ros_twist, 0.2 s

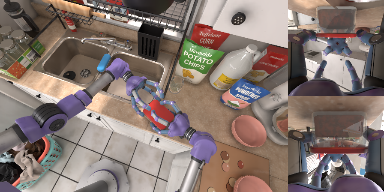R 640 -228 1001, 32 89 -33, -59 46 66, 102, tips 0 -75 178, 88 3 178, 0 47 176, -48 0 176. L 650 -182 1041, -35 -92 -19, 71 -13 -70, 140, tips 0 94 179, 90 -1 178, 0 -65 179, -65 0 179. Camera 372 -249 1714, 40 17 -90, 43 -90 2

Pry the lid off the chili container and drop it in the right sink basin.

right_twist: {linear: {x: 0.000, y: 0.000, z: 0.000}, angular: {x: 0.00, y: 0.00, z: 0.00}}
right_gripper: {position: 0.087}
right_thumb: {thumb_x: 0.000, thumb_y: 0.000, thumb_z: 0.000}
right_index: {index_x: 0.000, index_y: 0.000, index_z: 0.000}
right_middle: {middle_x: 0.000, middle_y: 0.000, middle_z: 0.000}
right_ring: {ring_x: 0.000, ring_y: 0.000, ring_z: 0.000}
left_twist: {linear: {x: 0.000, y: 0.000, z: 0.000}, angular: {x: 0.00, y: 0.00, z: 0.00}}
left_gripper: {position: 0.126}
left_thumb: {thumb_x: 0.000, thumb_y: -0.070, thumb_z: 0.000}
left_index: {index_x: -0.046, index_y: -0.002, index_z: 0.003}
left_middle: {middle_x: 0.000, middle_y: -0.008, middle_z: -0.005}
left_ring: {ring_x: -0.008, ring_y: 0.000, ring_z: -0.005}
